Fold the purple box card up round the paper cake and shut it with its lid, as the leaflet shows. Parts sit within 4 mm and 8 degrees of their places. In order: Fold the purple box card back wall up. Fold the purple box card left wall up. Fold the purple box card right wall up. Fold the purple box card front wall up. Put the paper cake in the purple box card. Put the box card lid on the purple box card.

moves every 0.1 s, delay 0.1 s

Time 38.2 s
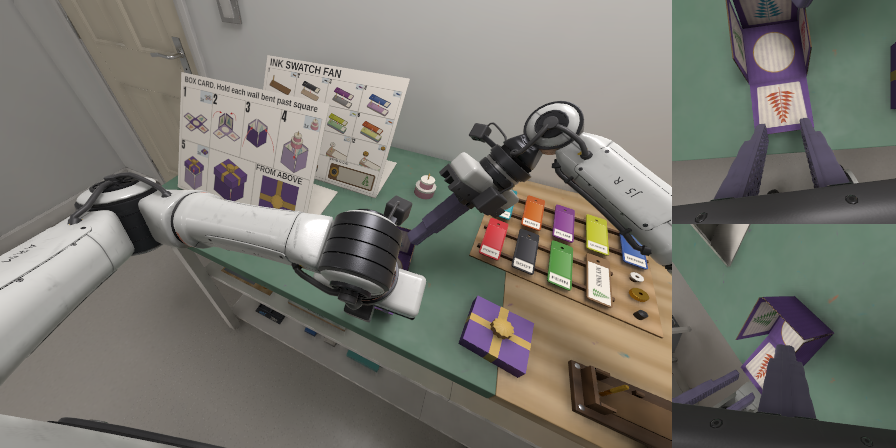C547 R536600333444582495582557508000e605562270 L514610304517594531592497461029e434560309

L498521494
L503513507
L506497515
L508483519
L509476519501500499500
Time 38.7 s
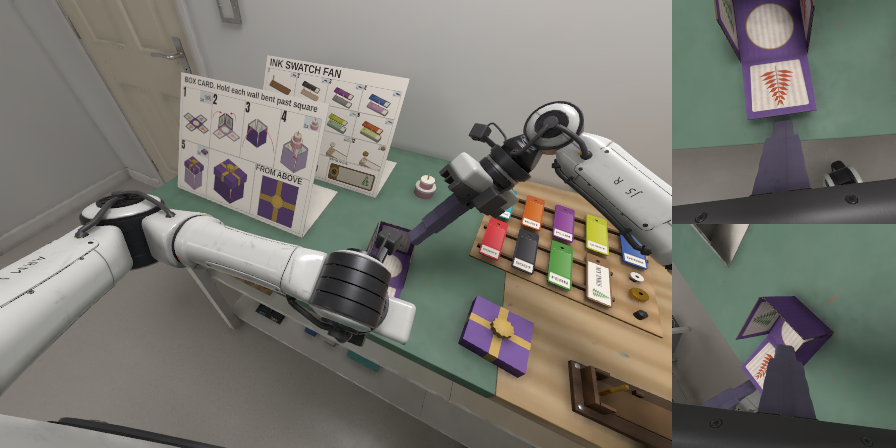C547 R536600333444582495582557508000e605562270 L513617302516594530592496461000e433563308

L509475521501500498500
L510478524501500497500
L511483528501500496500
L512490531501501496500
L513496533502501496500
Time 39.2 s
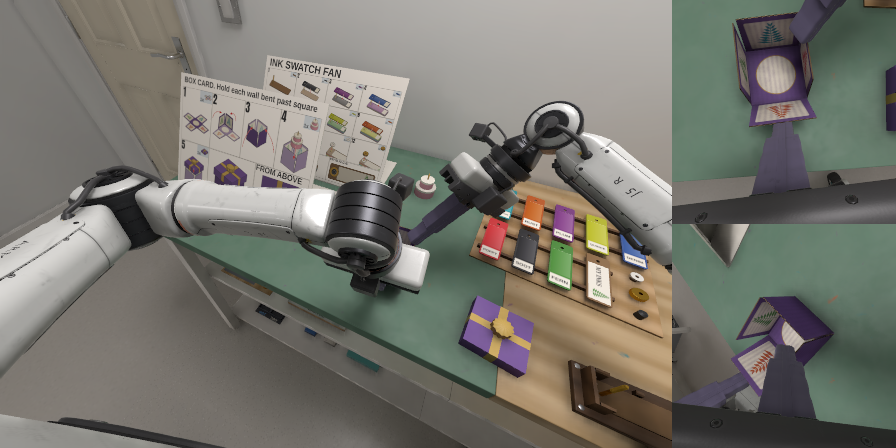C547 R536600333444583495582556508000e605562270 L519605314520593531592493461000e433557310

L514506532502501496500
L513515530502500495500
L510523525502500496500
L507527519501500497500
L504525510
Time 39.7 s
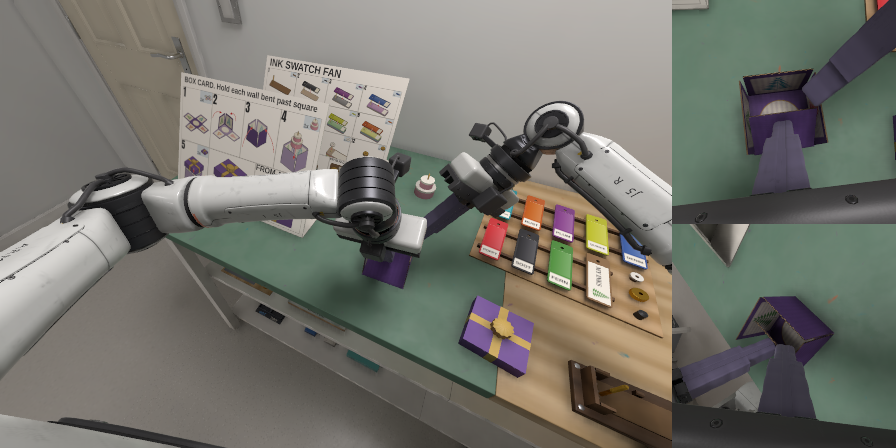C547 R536600333444583495582556508000e605562270 L525610330527590533591488460000e433559309

L502519504
L501513501
L500509500
L500505500
hold
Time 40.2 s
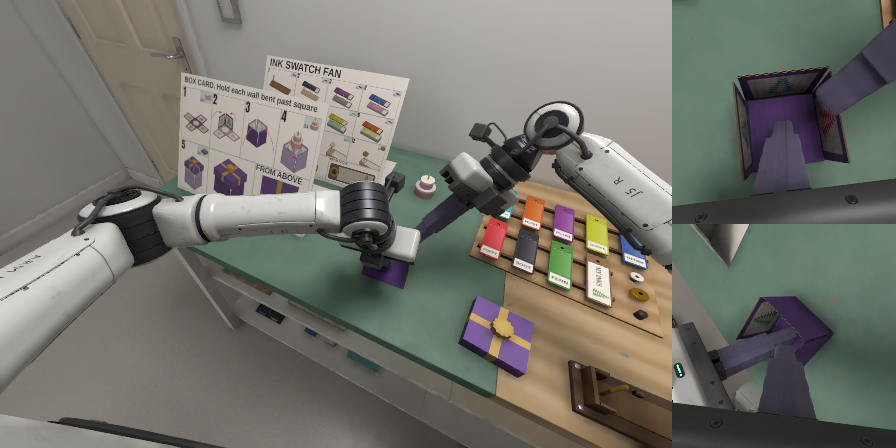C547 R536600333444583495582556508000e605562270 L527619333529590534590486459000e433563308

hold
hold
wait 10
L500498500
L500495500
L500489500
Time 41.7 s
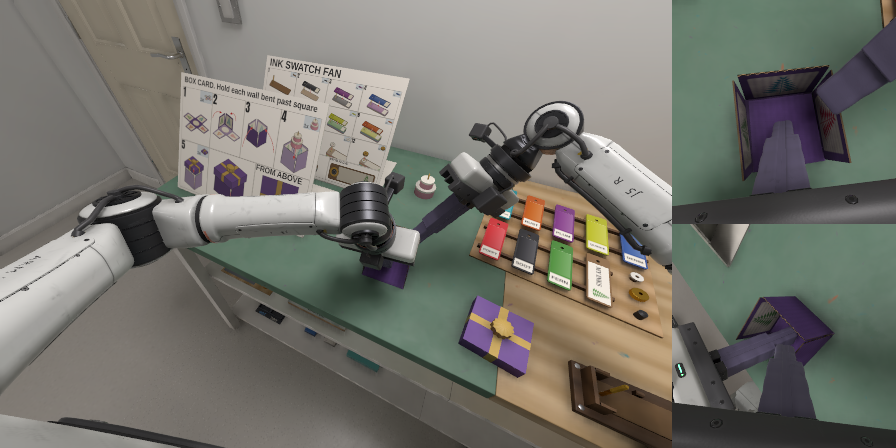C547 R536600333444582495582557508000e605562270 L527619333529590534590486460000e432563307

L499484499
L497479494
L495476488e497487504
L494476484e495487504
L492480481
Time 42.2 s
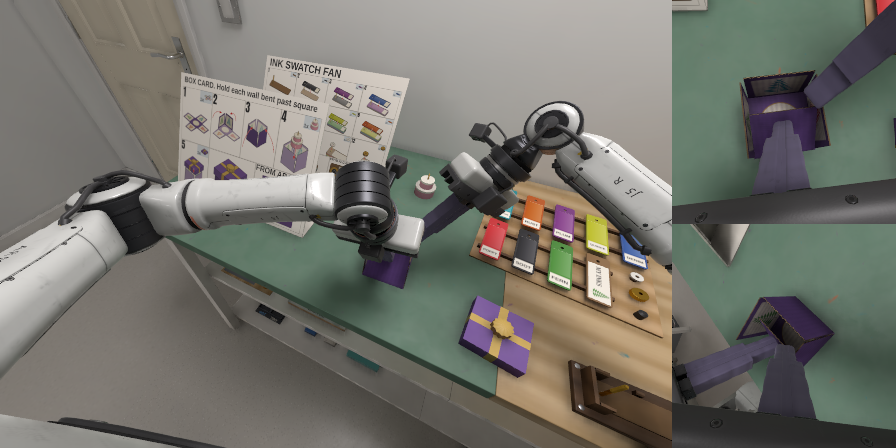C547 R536600333444582495582557508000e605562270 L525608329529590534590486460000e432559309

L492485481
L493489483
L495489487
L496488490
L498492494
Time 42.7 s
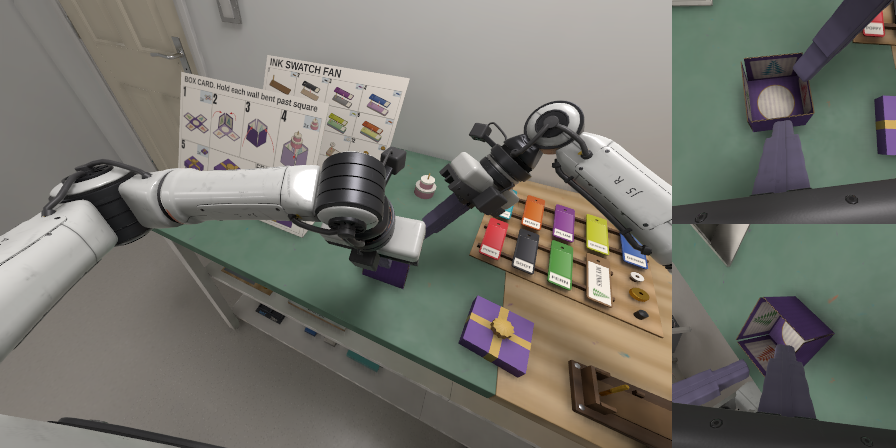C547 R536600333444582495582557508000e605562270 L521600320529589534590486459000e429555310

hold
hold
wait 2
R501501499 L498497498500502501500
R502495501500501499511 L494495495501504502500
R504490510502502497500 L485498488501508503500
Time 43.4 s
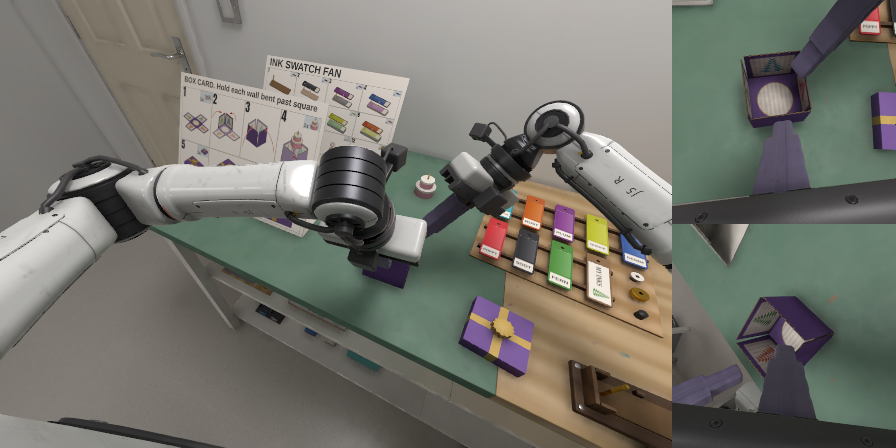C547 R536599333444583495582556508000e605561270 L521598319528590533590487458000e429554310

R508487522505502495521 L479503481501512505500
R512493534508504492500 L479506482501512505500
R516501544511505490532 L484507486500509504500
R518505550513506489500 L491506491500505502500
R520505551514507488511 L497503497500502501500
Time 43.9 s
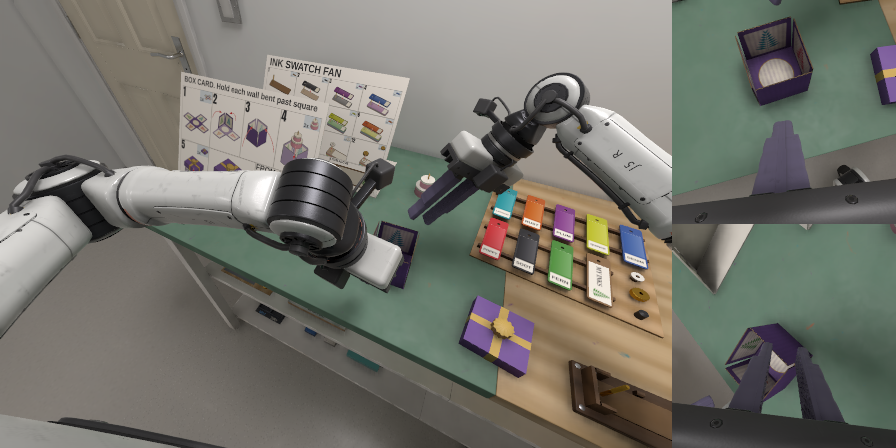C547 R541596347453588507588546509032e602556275 L511599311528591530582494443000e422553309

R520505551515507487500
R520505552515507486513
R521505552515507486500
R521504552516508486506
R520503550516508486500
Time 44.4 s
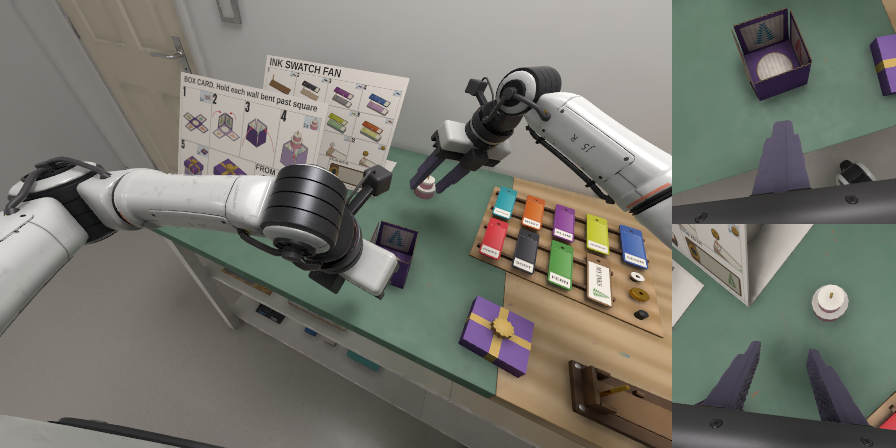C547 R552599374478591534597521507056e593550282 L511600310528591530581495441000e421553309

R518503546514507487500
R514502535511505490500
R509500523508503494500
R505500511505502497500
hold
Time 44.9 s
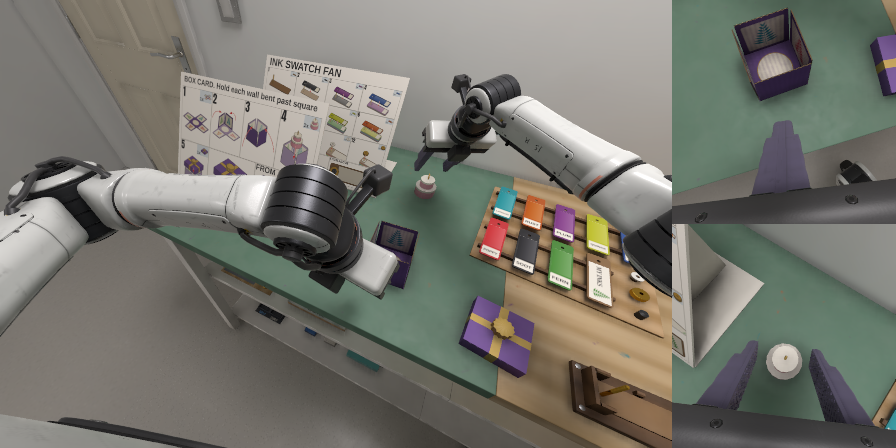C547 R560600395500584554600501499062e583548287 L511600310528591530581495441000e421553309

hold
hold
R501504500500500500497
R501509500500500500496
R500515500
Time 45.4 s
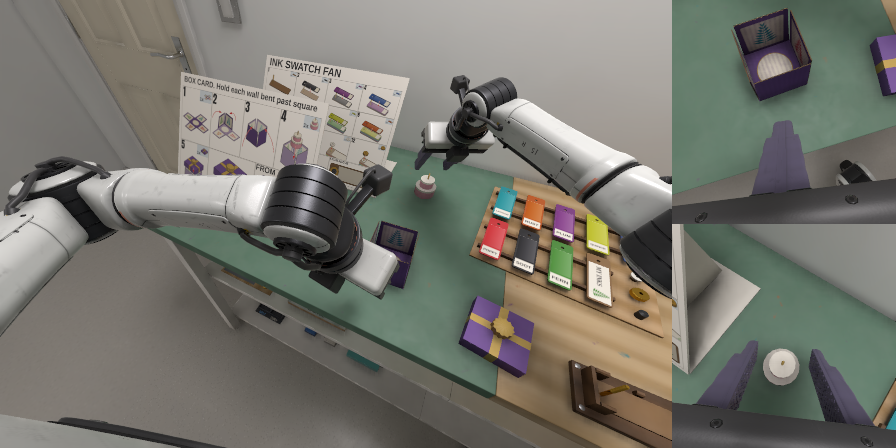C547 R561601396501583556600500498062e583549287 L511600310528591530581495441000e421553309

R500519500
R500520500500500500497
R500518500
R500512500500500500497
R500508499
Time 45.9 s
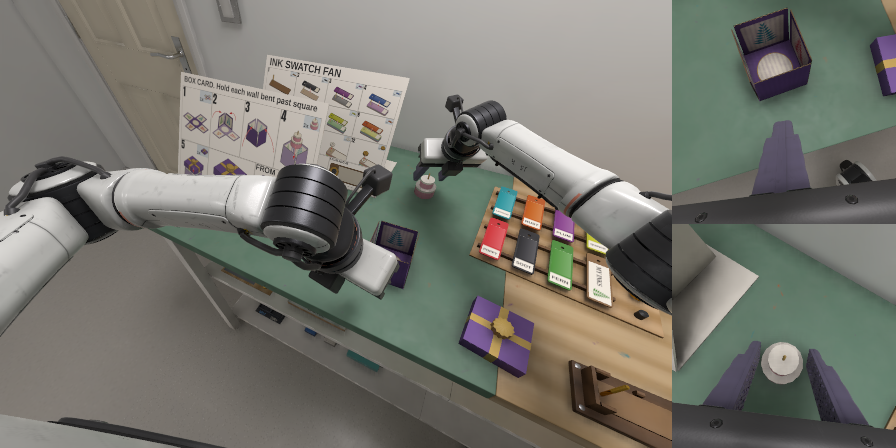C547 R561610396501583556600500498056e582553286 L511600310528591530581495441000e421553309

R500504500500500500497
hold
R500500500500500500497
hold
R500500500500500500497
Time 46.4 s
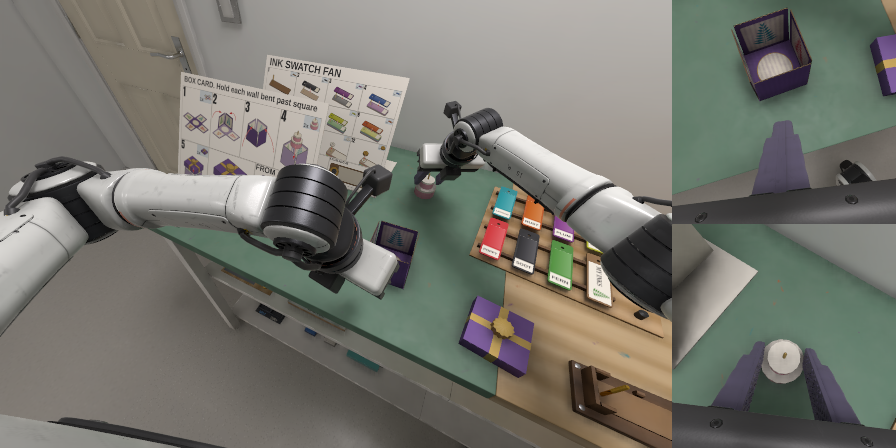C547 R561612396501583556600500498047e582554286 L511600310528591530581495441000e421553309

hold
R500500500500500500497
hold
R500500500500500500497
hold
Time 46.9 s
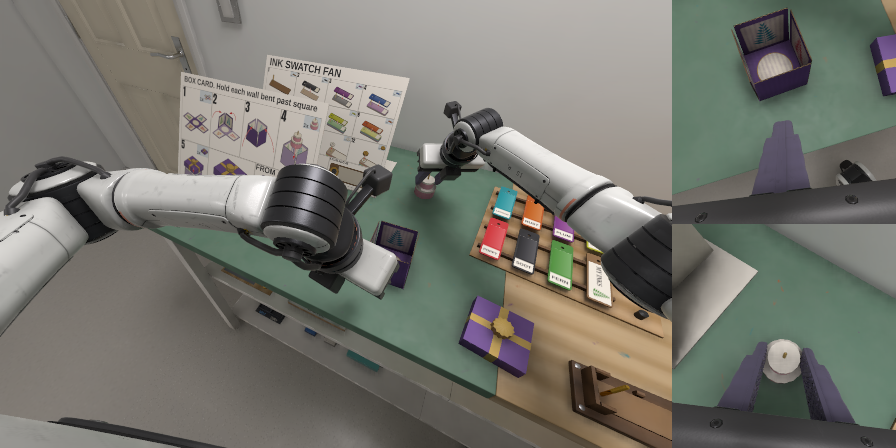C547 R561612396501583556600500498041e582554286 L511600310528591530581495441000e421553309

R500500500500500500497
hold
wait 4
R500499500
hold
hold
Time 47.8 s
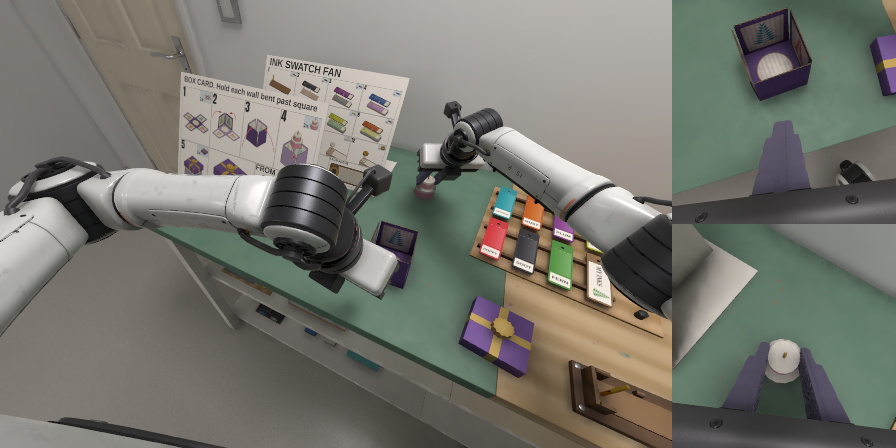C547 R561612396501583556600500498036e582554286 L511600310528591530581495441000e421553309

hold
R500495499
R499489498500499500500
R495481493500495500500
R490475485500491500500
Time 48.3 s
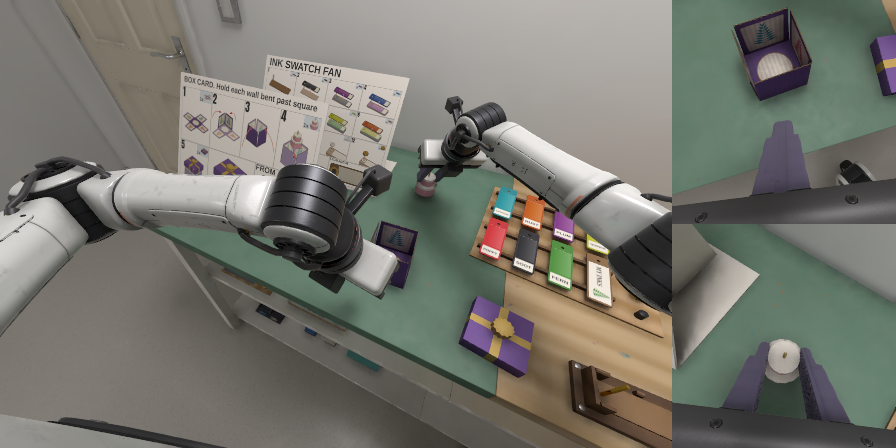C547 R561609395500583556600500499036e583553286 L511600310528591530581495441000e421553309

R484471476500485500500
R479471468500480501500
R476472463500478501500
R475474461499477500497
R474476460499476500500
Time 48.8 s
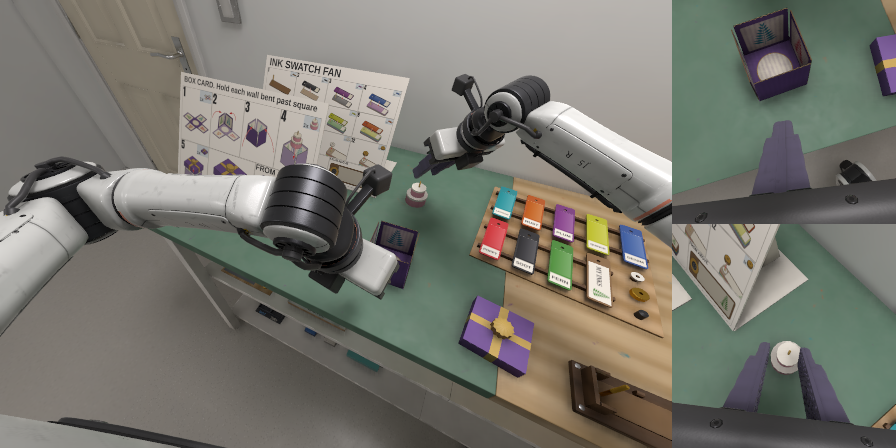C547 R550594379482582554595500531035e598551279 L511600310528591530581495441000e421553309

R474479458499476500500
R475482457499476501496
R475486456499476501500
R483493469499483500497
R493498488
